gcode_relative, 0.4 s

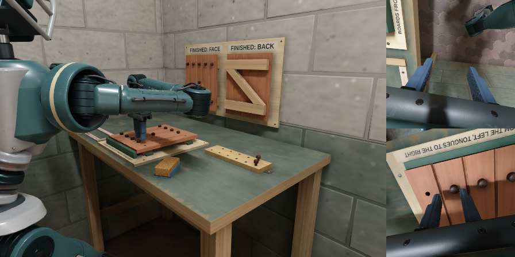R 371 -188 74, -1 0 -100, 50 87 0, 32. L 303 104 115, 1 0 -100, -80 61 0, 61. Base. Camera -481 -709 361, 91 32 -26, 33 -94 -1

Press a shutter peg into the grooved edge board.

T1 G91 G1 X5.1 Y-87.9 Z3.3
